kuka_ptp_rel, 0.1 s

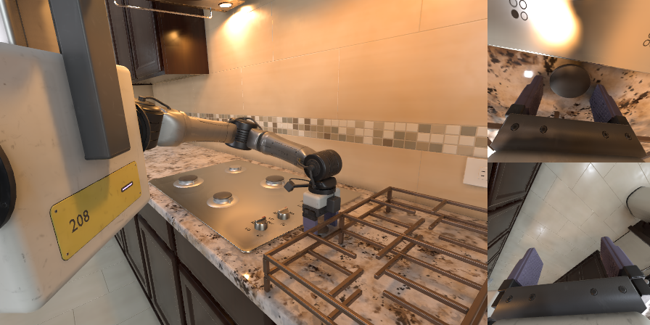R joints 52 99 -36 120 -76 101 -155, 323 -501 1180, 0 0 -100, 0 -100 0, 94. L joints 69 57 -85 108 -104 82 2, 480 298 927, -1 0 -100, 77 64 0, 76. Torso joints 377. Base. Camera 324 -352 1289, -7 96 -26, 100 6 -6

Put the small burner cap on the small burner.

L: PTP_REL {A1 -0.18, A2 -0.09, A3 -0.08, A4 -0.14, A5 -0.17, A6 -0.21, A7 -0.01}
L: GRIP(75.8)
